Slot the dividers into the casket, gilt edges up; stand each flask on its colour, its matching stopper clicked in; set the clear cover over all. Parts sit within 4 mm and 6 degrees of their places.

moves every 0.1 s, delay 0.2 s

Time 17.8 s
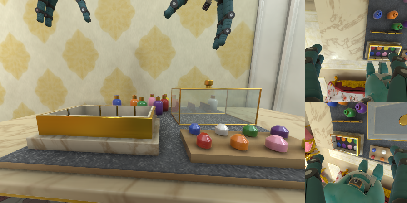C509 R527462319455589502589545499126t500425646i512574647m488574647e610436273 L429446336499600499600500493126t500575645i512426647m488426647e398421278 E505508

R527497511507503482500e494493501
R524495509505504484500e494493501
R521495508504504487500e495494501
R517494507504504489500e496496501
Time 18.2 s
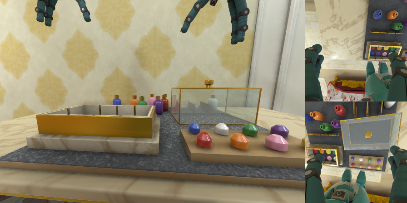C509 R540462324482597514598518498126t500425646i512574647m488574647e607433274 L429446336499600499600500492126t500575645i512426647m488426647e398422278 E505508

R514494505504503491500
R511495503503502493500
R507497502501502495500
R503498501
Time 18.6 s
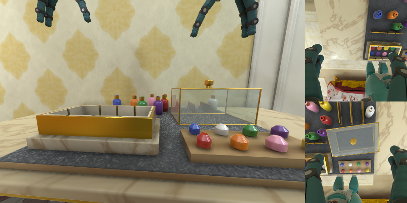C509 R548459327498598520600503493126t500425646i512574647m488574647e605431274 L429446336499600499600500493126t500575645i512426647m488426647e398422278 E505508

hold
hold
R500504504t500502500i500499500m500499500 L502503500500498500500t500498500i500502500m500502500
R499509510499500500500t500510500i500490500m500490500 L505507500500495500500t500490500i500510500m500510500
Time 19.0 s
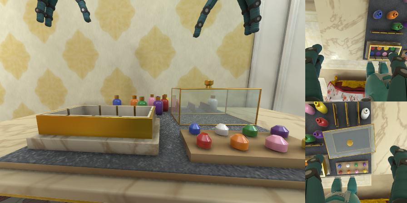C509 R550459328502598520600500491126t500425646i512574647m488574647e605430274 L428446336499600499600500493126t500575645i512426647m488426647e398422278 E505508

R499517520497500500500t500512500i500488500m500488500 L509513500500491500500t500488500i500512500m500512500
R499524528495500501500t500511500i500489500m500489500 L512518500500487500500t500489500i500511500m500511500
R498529534494500501500t500508499i500490499m500490499 L515522499500483501500t500492500i500511500m500511500
R497531538494500501500t500506500i500489500m500489500 L516524499500482500500t500494500i500511500m500511500
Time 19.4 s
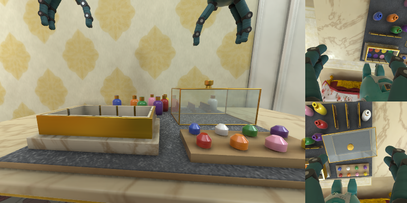C509 R549464334502599517600500491110t500436646i512563647m488563647e603432277 L431450336499600500600501503111t500565646i512437647m488437647e397422278 E505508

R497533539494500501500t500505500i500489500m500489500 L517525500500482500500t500495500i500511500m500511500
R498533539494500500500t500506500i500488500m500488500 L517525500500482500500t500494500i500511500m500511500
R498529536495500500500t500507500i500489500m500489500 L517525499499482500500t500493500i500511500m500511500
R498525531496500501500t500508500i500489500m500488500 L517525499499481500500t500492500i500511500m500511500e504500503
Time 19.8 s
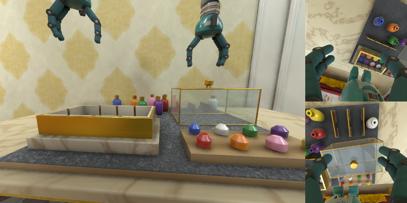C509 R548479350500600507600500491090t500443646i512551647m488551647e593439287 L439461336498600499595502530090t500557646i512450647m488450647e397424279 E505508

R499518523498500500500t500508500i500488500m500488500 L517525499500481500500t500492500i500512500m500512500
R499511514499500500500t500509500i500488500m500488500 L518524499500482500500t500491500i500512500m500512500
R499504506t500509500i500488500m500488500 L517524499500482500500t500491500i500512500m500512500
Rt500509500i500488500m500488500 L516525499500482500500t500491500i500512500m500512500e504509510
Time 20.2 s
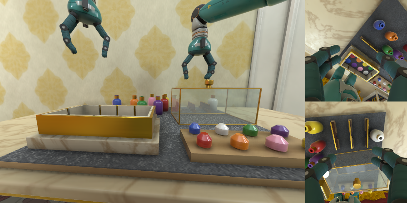C509 R547488362500600500600500491067t500452646i512537647m488536647e580446295 L446472336498600498583503555067t500548646i512463647m488463647e398425281 E505508

Rt500511500i500489500m500489500 L517525499500482501500t500489500i500511500m500511500e505510511
Rt500512500i500494500m500494500 L517525500499482500500t500488500i500506500m500506500e508506510
Rt500512500i500496500m500496500 L517524500499481500500t500488500i500504500m500504500
Rt500509500i500499500m500499500 L517524499500481500500t500494499
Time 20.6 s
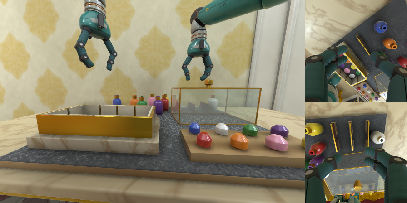C509 R547489363500600500600500491042t500464646i512523647m488523647e578446295 L454483335498600497565504576042t500536646i512477647m488477647e401428285 E505508

Rt500508498i500492498m500493498 L517525499500482500500t500491497i500508498m500508498
Rt500504500i500499500m500499500 L517525499499482500500t500495500i500501500m500501500
Rt500508497i500495498m500495498 L517525499499482500500t500492498i500505498m500505498
Rt500501501i500503501m500503501 L516525499500482500500t500484495i500511496m500511496
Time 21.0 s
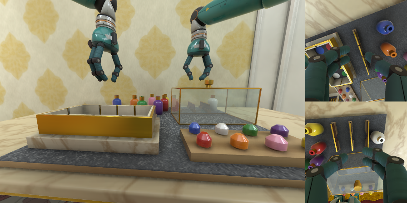C509 R547489363500600501600500491025t500476645i512518646m488519646e578446295 L461494335498600496541504591026t500524645i512482646m488482646e405429289 E505508

L515522500500483500500t500500501i500497501m500497501
Rt500498501 L514519500500485500500i500494502m500494502
L510514499500489500500t500508503
L506509499500494500500
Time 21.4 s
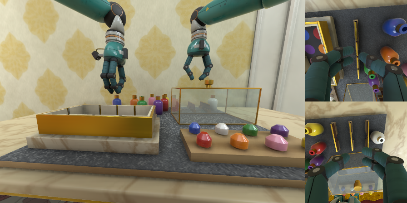C509 R547489363500600501600500491025t500478646i512520647m488520647e578446295 L468504335499600495515505599014t500516644i512485645m488485645e410431293 E505508

R500500500 L503504500500497500500
hold
L500500500
hold
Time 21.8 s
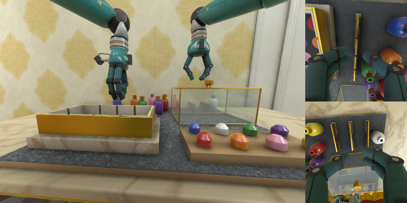C509 R547489363500600501600500491025t500478645i512521647m488521647e578446295 L471507335499600495507505600025t500522645i512480647m488480647e412432295 E505508

hold
R499505502 L499511500t500496500i500505500m500505500e500501501
R498511506501500499500 L498521500499500499500t500495500e500505503
R496520511502499498500 L499523500i500505500m500505500
R494527515503499498500 L500520500t500495500i500506500m500506500
R494531517503499498500 L500513500t500495500i500505500m500505500
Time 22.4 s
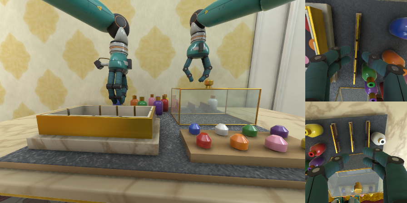C509 R547491364500600501600500491025t500478645i512521647m488521647e577448296 L470512335500600495507505600019t500519645i512483647m488483647e412434296 E505508

R494529516503499498500 L500507500t500495500i500506500m500506500
R495522512502500498500 Lt500495500i500506500m500506500
R498513507502500499500 Lt500495500i500506500m500506500
R499506503 Lt500495500i500506500m500506500
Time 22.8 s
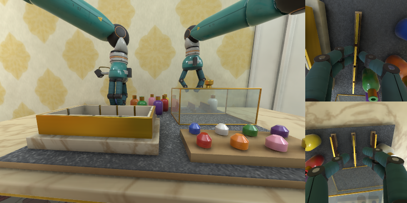C509 R545503370503600504600497493025t500478645i512521647m488521647e571454299 L470518335500600494507506600009t500514645i512488647m488488647e413436297 E505508

Lt500498499i500503499m500503499
Lt500492495i500507496m500507496
L500499500t500486492i500511494m500511494
L500495500t500484492i500511494m500512494
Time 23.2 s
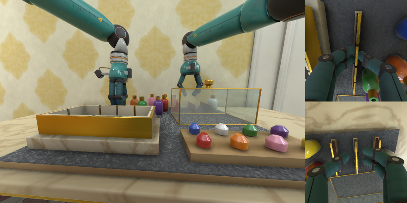C509 R544508373505600507600496493025t500478645i512521647m488521647e569456299 L470518334500600494507506600001t500511646i512493648m488492648e413436297 E505508

L500488499i500511495
L500480497
R500500500 L499474492
L498473479
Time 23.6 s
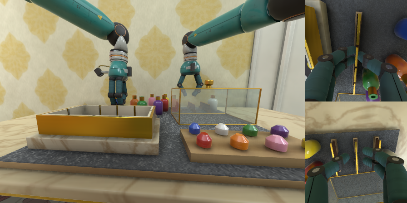C509 R544508373504600507600496493025t500478645i512521647m488521647e569456299 L470516334500600494507506600000t500509645i512494646m488493646e412435297 E505508

L497475466
L497480458
L497486453
L496493455e482499487
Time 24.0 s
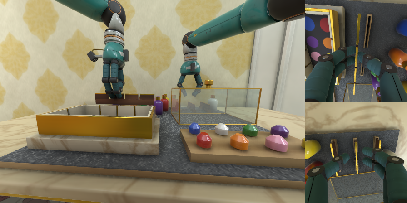C509 R544508373504600507600496493025t500478645i512521647m488521647e569456299 L470505326500600495507505600000t500509645i512493646m488493646e407430291 E505508

L496498461e485505492
L497503472e490506496
L499505484e495506500
L500504493
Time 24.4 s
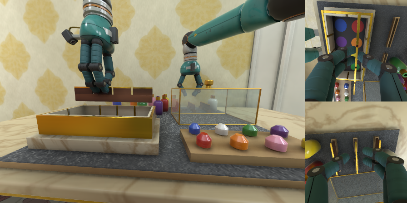C509 R544508373504600507600496493025t500478645i512521647m488521647e569456299 L469501306500600495507505600000t500509645i512493646m488493646e399429285 E505508

hold
hold
hold
L500502500
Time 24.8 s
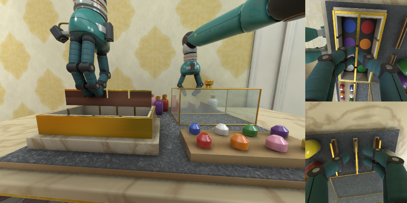C509 R544508373504600507600496493025t500478645i512521647m488521647e569456299 L468502302500600495507505600000t500509645i512493646m488493646e398430285 E505508

L499503500499501499500
L499504500
L500506500
L500507500
L500506500
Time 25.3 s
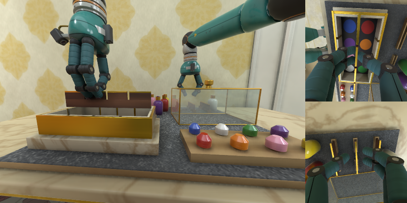C509 R544508373504600507600496493025t500478645i512521647m488521647e569456299 L468503302501600494508506600000t500509645i512493646m488493646e397431285 E505508

L500504500
hold
hold
hold
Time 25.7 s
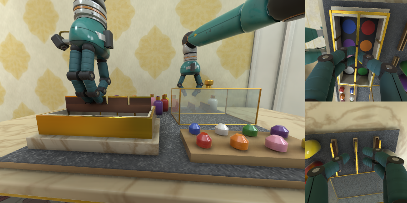C509 R544508373504600507600496493025t500478645i512521647m488521647e569456299 L468506302501600493508506600000t500509645i512493646m488493646e397432286 E505508

L501508500
L501515499
L500515500
L500512500
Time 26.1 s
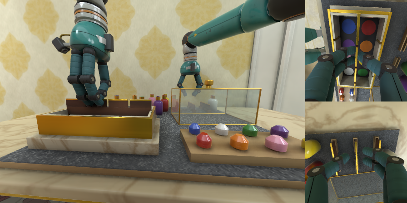C509 R544508373504600507600496493025t500478645i512521647m488521647e569456299 L468509302501600493508506600000t500509645i512493646m488493646e398432286 E505508

L500509500
L500506500
L500503500
hold
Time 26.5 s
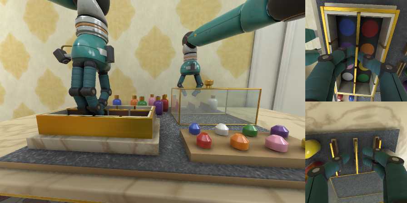C509 R544508373504600507600496493025t500478645i512521647m488521647e569456299 L468513302501600493508506600000t500509645i512493646m488493646e398435288 E505508

hold
R500511499t500504500i500494500m500494500 Lt500493497i500506497m500506497
R501521499 L500501500t500501500i500501500m500501500
R501523500500501500500t500504501i500494500m500494500 Lt500502500i500499500m500499500
R501519500t500504500i500494499m500494499 Lt500503500i500497500m500497500
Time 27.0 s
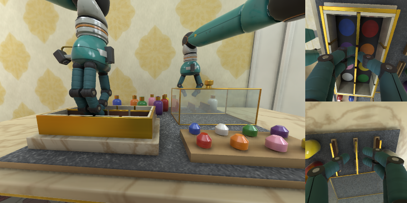C509 R544510372504600507600496493024t500479645i512520647m488520647e570457299 L468513302501600494508506600000t500509645i512493646m488493646e398435288 E505508

R500513500t500505500i500494500m500494500 L500500500t500503500i500496500m500496500
R500507500t500506500i500494500m500495500 L500498500t500504500i500494500m500494500
R500503500t500505500i500495500m500495500 L500493500t500502500
Rt500505500i500494500m500494500 L500487500t500502501
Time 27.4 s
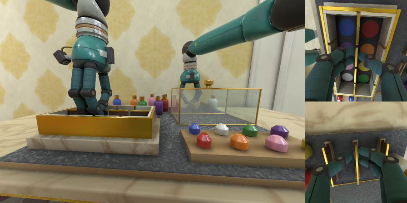C509 R544518372505600507600496492011t500484646i512512647m488512647e572461300 L468514302501600494508506600005t500512645i512490647m488490647e398435288 E505508

Rt500505500m500495500 L499482500
R500499500t500502499i500498499m500498499 L497479501500502500500
R500495500t500507496i500495497m500496497 L491481504501508500500
R500489500t500512494i500491495m500492495 L485483507501513500500e490497489
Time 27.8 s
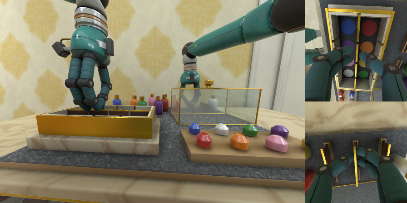C509 R544519372505600507600496492002t500489646i512507647m488508647e572461300 L468510302501600494508506599012t500515645i512486647m488486647e397433287 E505508

R499477500t500513494m500491496 L481484508500516500500
R500467500i500490495m500491496 L479485509500518500500
R499457499501500500500i500491496 L478486509501518500500
R498453498502500500500 L477487509501518501500
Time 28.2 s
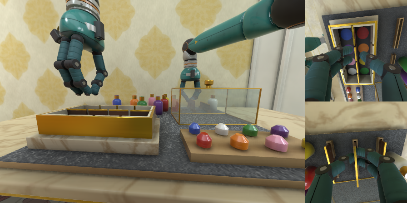C509 R544513372504600507600496492000t500490645i512507646m488507646e571459299 L462500304500600494525505597013t500516646i512486647m488486647e393432282 E505508

R493454494 L477487510501519501500
R486461489 L478488510501519500500
R476469482498500499500 L478488509501519500500
R469476476 L478488509501519500500
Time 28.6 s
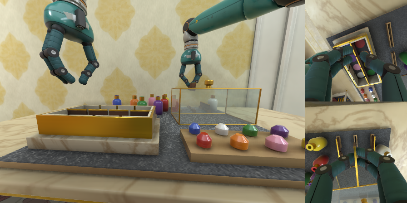C509 R543494371504600509600497492000t500491645i512506646m488507646e569449298 L452494308499600495551504586013t500516646i512486647m488486647e387434277 E505508

R464485471 L478489510501519500500
R462492469e502488496 L478489509501519500500e492501490
R461499469499500500500 L478489509501519500500
R460502469 L478489510501519500500
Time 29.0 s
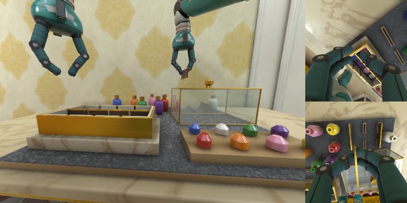C509 R530482361505600507600496492000t500491645i512506646m488507646e567442296 L442489313498600497574503568013t500516646i512486647m488486647e382437273 E505508

R460506469 L478490510500519500500
R461508469500500500500 L478489509500518500500
R461510469 L478489509501518500500
R461511470 L478490509501519499500
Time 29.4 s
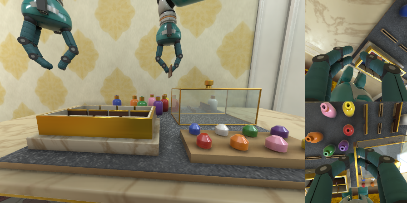C509 R512483347505600507600496492000t500491645i512506646m488507646e566440295 L433484317498600498590502544013t500516646i512486647m488486647e379438269 E505508

R461512470 L478490510501519499500
R461513470 L478490510501519500500
R462514470 L479491509500518500500
R462515471 L482492507500515500500
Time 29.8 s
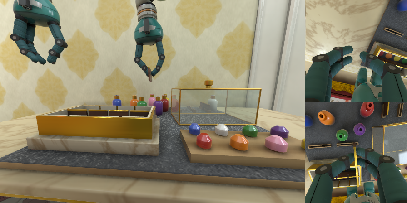C509 R494488333505600507600496492000t500491645i512506646m488507646e559440296 L423480321500600500599500517013t500516646i512486647m488486647e376440266 E505508

R462516471500499500500 L487494505500511500500
R463516471e471501496 L492497504501507500500
R466516474 L496499502
R470515477 L499499500500501500500
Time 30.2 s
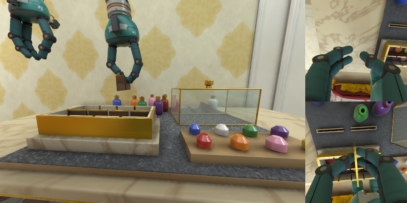C509 R477495319505600506600496493000t500491645i512506646m488507646e547442295 L415476324500600500600500494013t500516646i512486647m488486647e376440265 E505508

R479510484
R487506490
R494503496
hold
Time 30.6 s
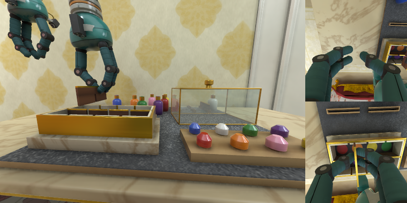C509 R465500309505600506600495493000t500491645i512506646m488507646e536443293 L414476324500600500600500491013t500516646i512486647m488486647e376440265 E505508

R500500500
hold
hold
R498502501500502502500
R496505502500503504500
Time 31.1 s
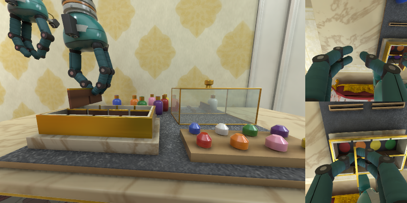C509 R463501308505600506600496493000t500491645i512506646m488507646e535443293 L414476324500600500600500491013t500516646i512486647m488486647e375440265 E505508

R497507502
R499507501
R500507500
R500506500
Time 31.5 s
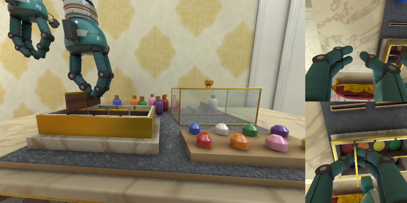C509 R462503309501600506600499490000t500491645i512506646m488507646e536444294 L414476324500600500600500491013t500516646i512486647m488486647e375440265 E505508

R500504500
hold
hold
hold
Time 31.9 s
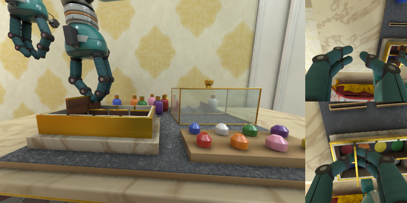C509 R462505309501600506600499490000t500491645i512506646m488507646e536446294 L414476324500600500600500491013t500516646i512486647m488486647e375440265 E505508

R500503500
R501507500
R501510500
R500511500
R500511500
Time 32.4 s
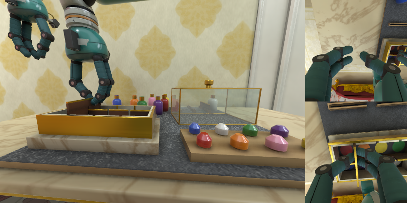C509 R462508309501600506600499490000t500491645i512506646m488507646e536446294 L414476324500600500600500491013t500516646i512486647m488486647e375440265 E505508

R500510500
R500508500
R500505500
R500502500
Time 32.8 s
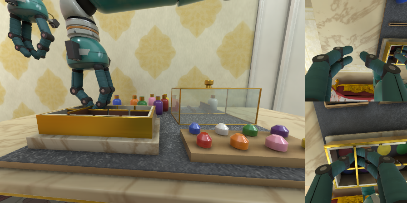C509 R462512309501600506600499490000t500491645i512506646m488507646e536449295 L414476324500600500600500491013t500516646i512486647m488486647e375440265 E505508

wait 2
Rt500506497i500495498m500495498
Rt500501500i500499500m500499500
Rt500498500i500502500m500502500
R500500500t500497500i500503500m500503500
R500499500t500496500i500504500m500504500
R500498500t500492500i500509500m500508500
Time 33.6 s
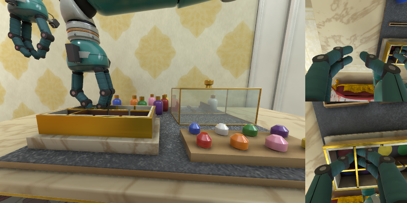C509 R462513309501600506600499490001t500489645i512508647m488508647e536450295 L414476324500600500600500491013t500516646i512486647m488486647e375440265 E505508

R500494500t500491500i500511500m500511500
R501489500
R502482502
R506477506501500500500
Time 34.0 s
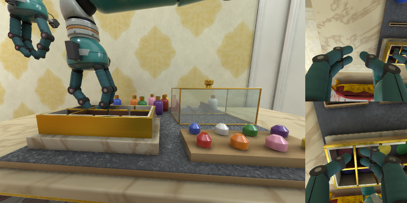C509 R462511309501600506600499490020t500480645i512517647m488517646e536449295 L414476324500600500600500491013t500516646i512486647m488486647e375440265 E505508

R515475515
R523476523i500501500
R530479529
R533483532501500500500
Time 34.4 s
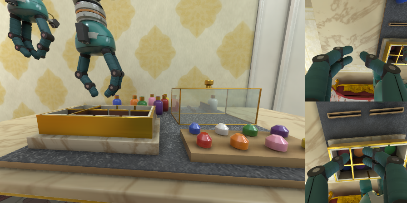C509 R467501313501600507600499490025t500478645i512520647m488521646e539444295 L414476324500600500600500491013t500516646i512486647m488486647e376440265 E505508

R534488533501499499500
R534490533501499499500
R535492534
R535494534501500500500
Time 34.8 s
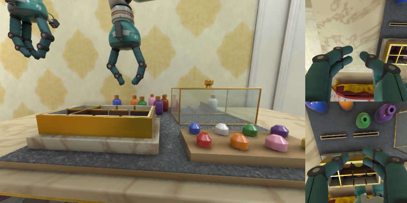C509 R481494328502600508600499491025t500478645i512521647m488521646e549442296 L414476324500600500600500491013t500516646i512486647m488486647e375440265 E505508

R535496534502500500500
R535498534
R535500535501499499500
R535502535501499499500
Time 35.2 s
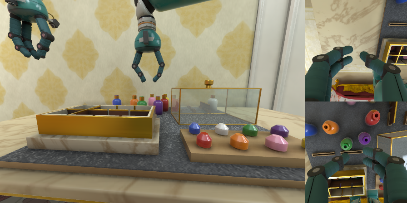C509 R497492343502599510600499491025t500478645i512521647m488521646e558443297 L414476324500600500600500491013t500516646i512486647m488486647e375440265 E505508

R535505535
R534508534502499500500
R533512533
R532517532
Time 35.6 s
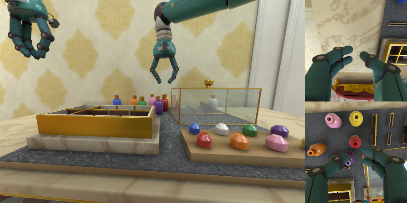C509 R512493359502599511600498492025t500478645i512521647m488521646e561446298 L414476324500600500600500491013t500516646i512486647m488486647e375440265 E505508

R525522526502500500500
R517525518
R510521510
R504515504
